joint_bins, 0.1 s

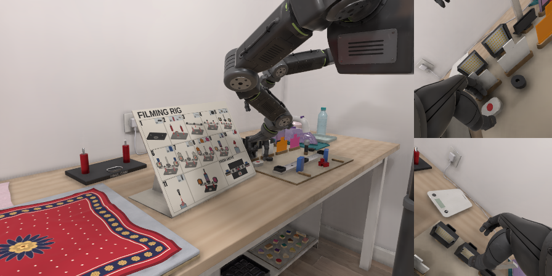R joints 73 46 -92 104 39 -65 73, 563 -173 218, 0 0 -100, 100 -4 0, 51, tips 13 8 104, 20 71 106, 6 71 105, -8 34 55, -18 33 50. L joints 64 -1 -117 77 26 -66 107, 462 -87 45, -1 0 -100, -100 3 1, 41, tips 13 -12 104, 20 -66 105, 6 -66 105, -8 -34 56, -18 -33 50. Torso joints 843. Base. Camera -176 777 356, 72 -66 -22, -67 -74 1

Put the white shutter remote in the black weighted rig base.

128 128 128 128 128 128 128 169 128 128 128 128 128 128 128 128 128 128 128 128 128 128 128 125 129 131 126 125 128 125 91 128 128 128 128 128 128 128 128 128 128 128 128 128 128 128 129 128 128 128
